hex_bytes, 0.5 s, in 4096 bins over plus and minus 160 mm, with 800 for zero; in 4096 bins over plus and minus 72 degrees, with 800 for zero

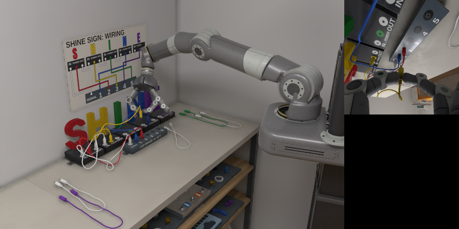R -142 661 1563, -13 82 -55, 97 0 -23, 5, tips 0 -16 159, 30 126 155, 0 11 160, -30 125 157. Base. Camera 804, 0 40 92, 100 1 0

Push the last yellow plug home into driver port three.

A72847A8080A7FD805FFF800800800800800800800800800800800800800800800
